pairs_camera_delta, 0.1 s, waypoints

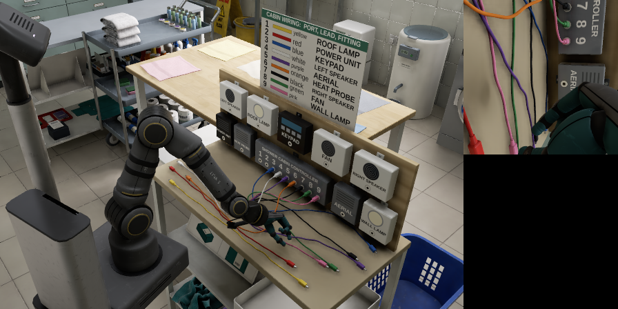R 161 253 1365, 51 85 11, 62 -45 65, 8, tips 13 25 104, 13 55 105, 5 36 62. Base. Camera 1054, -1 -83 -56

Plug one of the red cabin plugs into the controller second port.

position x=+4 y=+42 z=+6 rotation rx=-0.6 ry=+5.1 rz=+3.1 grip=+1 thumb thumb_x=+1 thumb_y=+1 thumb_z=+0 index index_x=+1 index_y=-1 index_z=+0 middle middle_x=+0 middle_y=+0 middle_z=-1 | base forward=+0 left=-1 turn_left=+0.0
